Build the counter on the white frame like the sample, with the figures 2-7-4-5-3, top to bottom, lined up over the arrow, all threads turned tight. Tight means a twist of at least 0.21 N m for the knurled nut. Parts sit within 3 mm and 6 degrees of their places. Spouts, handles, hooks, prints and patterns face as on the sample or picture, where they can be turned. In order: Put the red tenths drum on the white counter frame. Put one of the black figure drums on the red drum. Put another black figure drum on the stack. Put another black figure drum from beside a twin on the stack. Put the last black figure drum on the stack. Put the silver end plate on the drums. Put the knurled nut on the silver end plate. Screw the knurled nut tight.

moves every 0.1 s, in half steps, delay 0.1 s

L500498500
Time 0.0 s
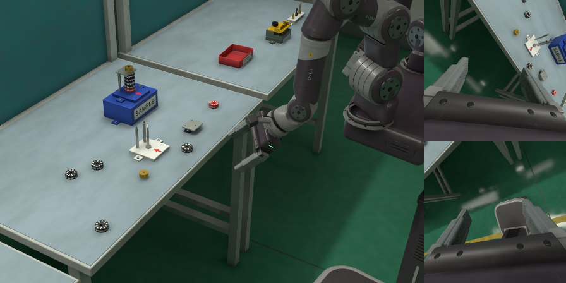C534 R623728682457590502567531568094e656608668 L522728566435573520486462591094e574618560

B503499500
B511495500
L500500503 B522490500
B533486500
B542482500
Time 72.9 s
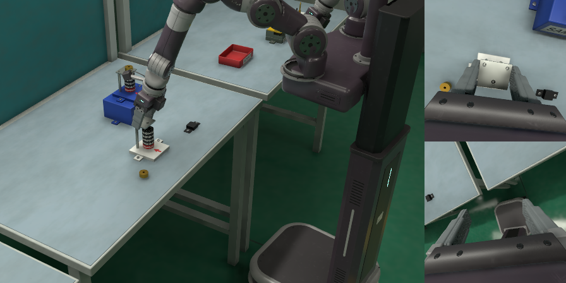C534 R588728745457590502567530568094e621608730 L452753640470594517549500587055e503638633

L503510500
L503508500
L503508500
L503506500
hold
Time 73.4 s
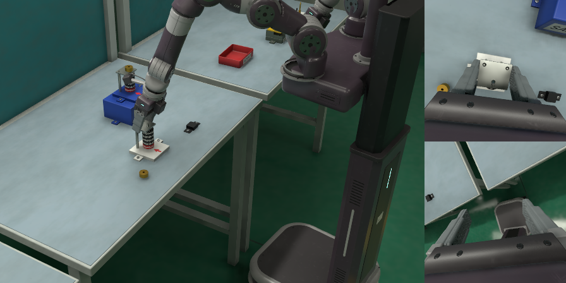C534 R588728745457590502567530568094e621608730 L452755640470594517549500587055e502640633

hold
L503500500500502500519
hold
hold
hold
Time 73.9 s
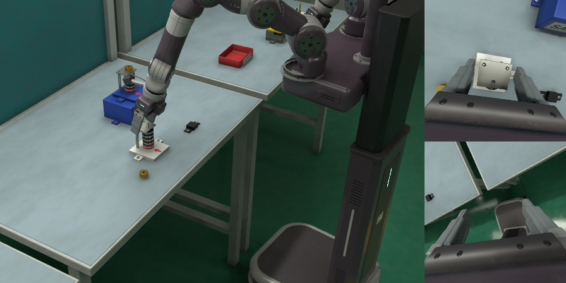C534 R588728745457590502567530568094e621608730 L452756640470594517549500587074e502641633

L503496500
L503486500
L502472496
L504454483499498496500
L505442466496496493500
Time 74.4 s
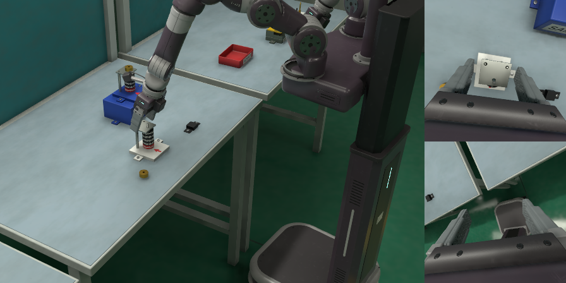C534 R588728745457590502567530568094e621608730 L452750638471594517549500587074e504636632

L508454445492494488500
L511478427491492484485
L512514419490492479500
L512544416489492478478
L512564419489490478500
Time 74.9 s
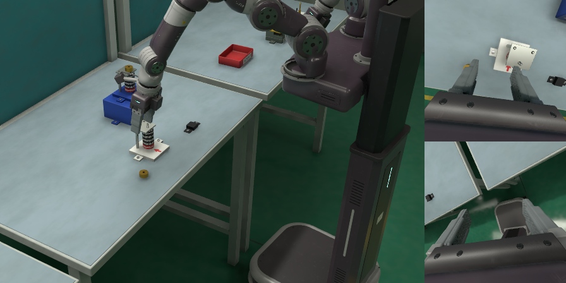C534 R588728745457590502567531568094e621608730 L454749619486599507543499590048e505638624

L511570427490490479500
L511570440490492482500
L511562451491494487500
L508546467
L506528479499498498500
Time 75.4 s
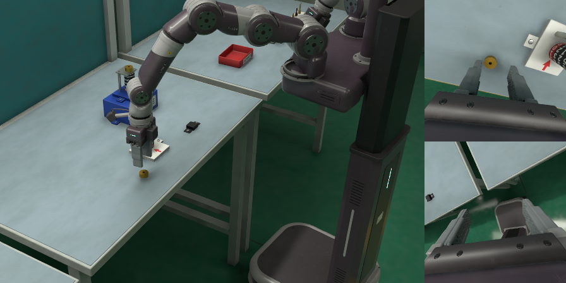C534 R587728745457590502567530568094e621608730 L456766604500600500537500593048e499655617

L503512492
hold
L503498500
hold
hold
L501506502
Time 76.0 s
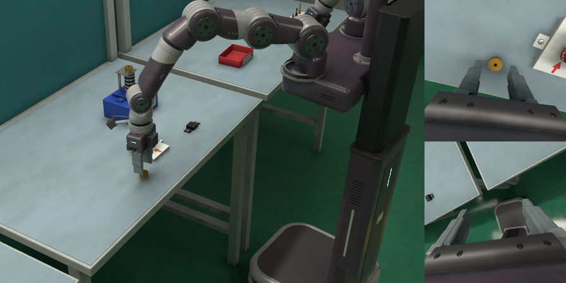C534 R588728745457590502567530568094e621608730 L456768602500600500536500593048e499657616

L501514502
L503522500
L503526500
L504524502
L503514500
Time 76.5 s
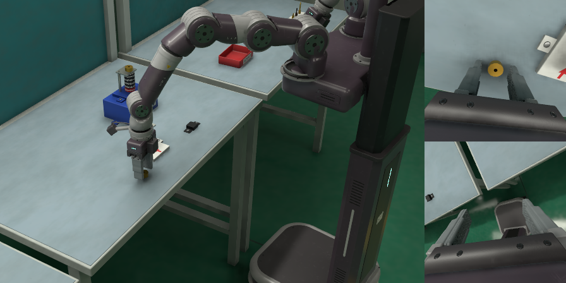C534 R588728745457590502567530568094e621608730 L456775602500600500536500593048e498663615

L503506500
hold
hold
L501496502500500500460
L501496502500500500460
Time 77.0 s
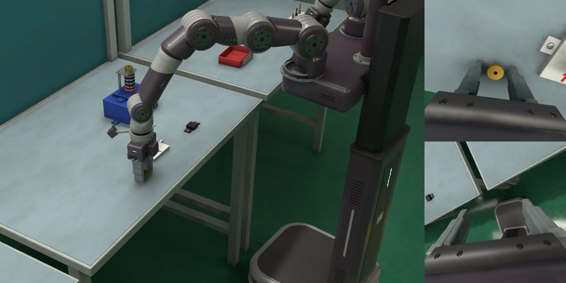C534 R588728745457590502567530568094e621608730 L456775602500600500536500593025e497663615

L503498500498500501472
hold
hold
hold
L501486502
L501472504
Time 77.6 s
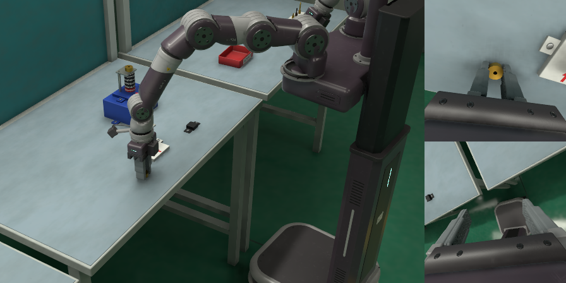C534 R588728745457590502567530568094e621608730 L456775602500600500536500593025e498662616

L504452517
L506434532500496500500
L506426550500490497500
L508424567500486497500
L510426576502486499500
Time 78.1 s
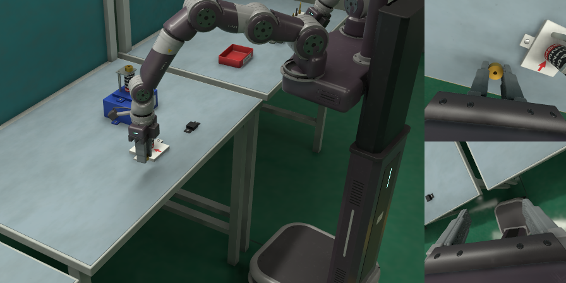C534 R588728745457590502567530568094e621608730 L457760611500600499531501595025e500646623

L511432580502486499500
L510446576502490499500
L508458567502494499500
L507474554
L507488542
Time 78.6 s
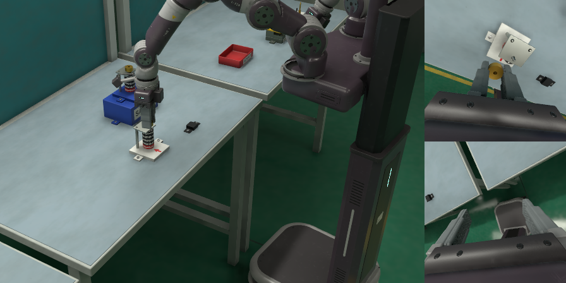C534 R588728745457590502567530568094e621608730 L459745631500600500522500597025e505635635

L507502526500502500500
L503508513
L502508506
L503506503
hold
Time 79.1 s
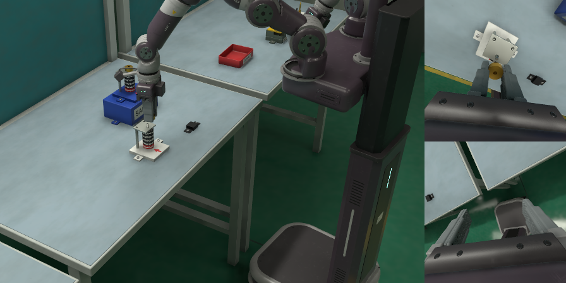C534 R588728745457590502567530568094e621608730 L459746636501600500523500597025e504636638

hold
hold
L500498500
L496500501
L493502504
L491502502501502502500
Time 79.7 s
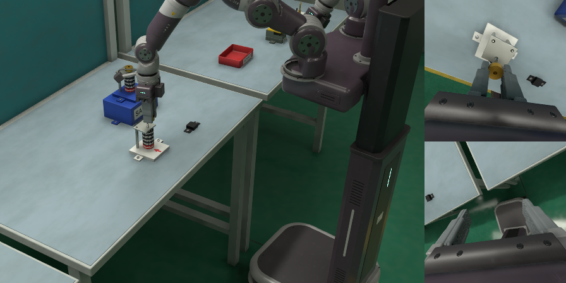C534 R588728745457590502567530568094e621608730 L458747637501600500523500597025e503637638

L494502502
L496502501
L498502501
L500504500
L503506500
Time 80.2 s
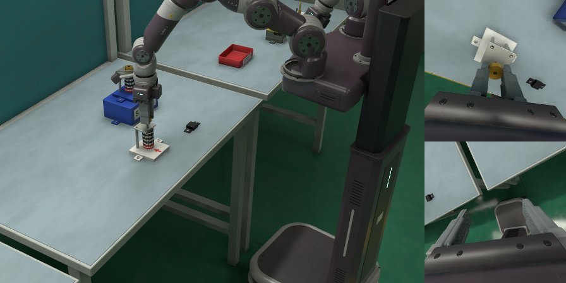C534 R588728745457590502567530568094e621608730 L456749637500600500524500597025e502639638

L503506500
L503508500
L503508500
L503508500
L503504500
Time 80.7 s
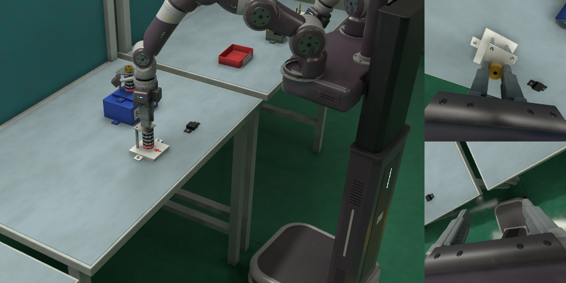C534 R588728745457590502567530568094e621608730 L457752637500600500524500597025e501641638

L503502500
L503502500
hold
hold
hold
L503500500500546500500
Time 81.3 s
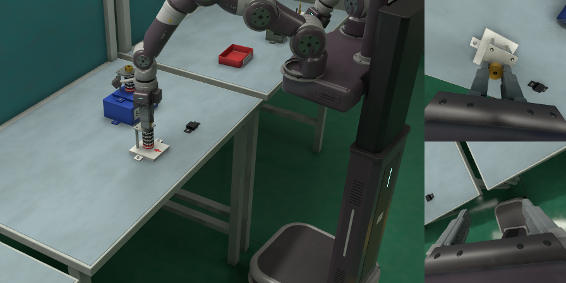C534 R588728745457590502567530568094e621608730 L457752637500600500524500597025e501641638

L503500500501592502500
L503500500501610502500
L503500500500610500500
L503500500500608500500
L503500500502606499500
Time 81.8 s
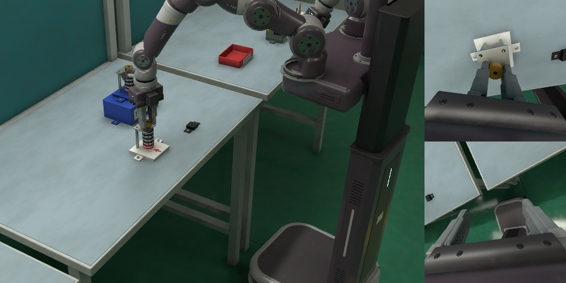C534 R588728745457590502567530568094e621608730 L457752637500600500590500544025e501641638

L504500502502606499500
L506500500501608502500
L506500500502610499500
L506500500502608499500
L506500500500606500500
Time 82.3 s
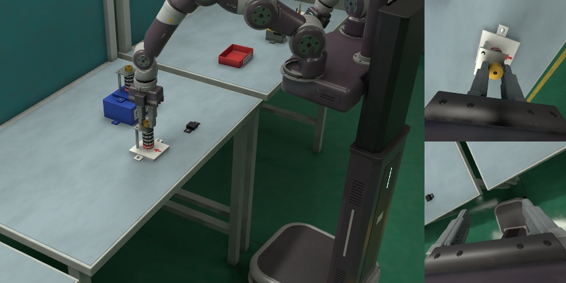C534 R588728745457590502567530568094e621608730 L457752637500600500584500445025e501641638

L506500500500608500500
L506500500502608499500
L504500499500608500500
L504500499500606500500
L504500499500608500500
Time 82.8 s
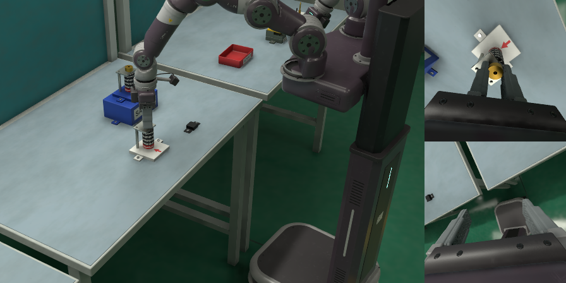C534 R588728745457590502567530568094e621608730 L457752637499600500495500400025e501641638

L504500499500608500500
L504500499500608500500
L504500499500606500500
L504500499500606500500
L504500499500606500500
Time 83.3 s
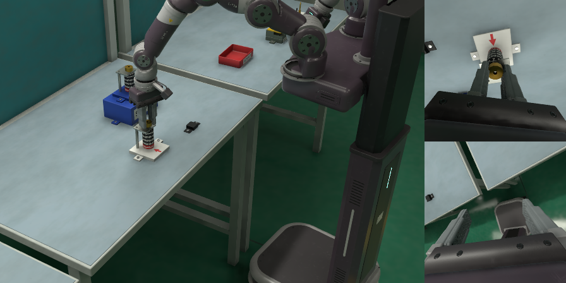C534 R588728745457590502567530568094e621608730 L457752637499600500412499453025e501641638

L504500499500608500500
L504500499500608500500
L504500499500608500500
L504500499500608500500
L504500499500608500500
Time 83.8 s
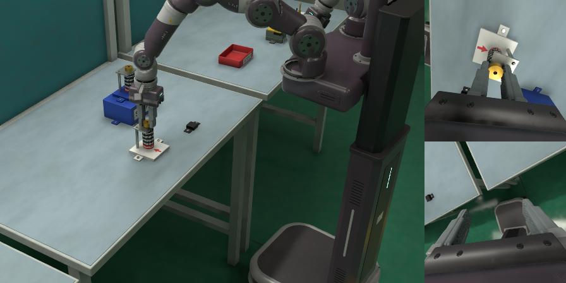C534 R588728745457590502567530568094e621608730 L457752637499600500415499552025e501642638

L504500499502610499500
L503500500502602499500
L503500500500562500500
L503500500500520500500
hold
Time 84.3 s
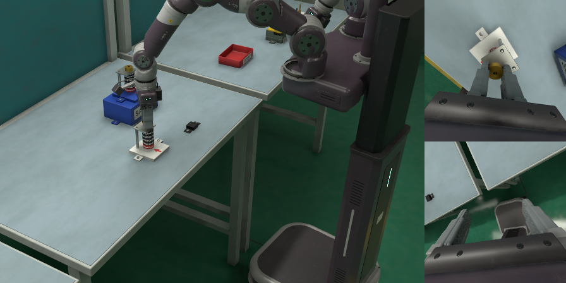C534 R588728745457590502567530568094e621608730 L457752637500600500478500598025e501642638

hold
L503500500500492500510
L503498500500478500509
L503498500500442500500
L503496500500408500500
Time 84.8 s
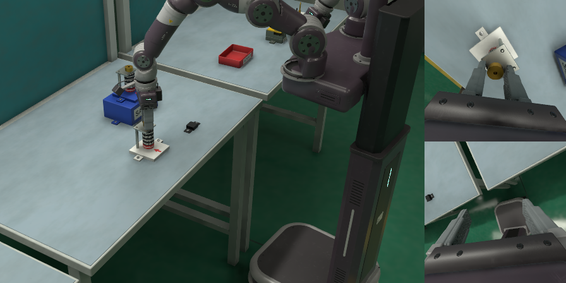C534 R588728745457590502567530568094e621608730 L457753637500600500465500594034e501642638

L503496500500394500500
L503498500499392498500
L503498500499392498500
L503498500498390501500
L502498499498390501500
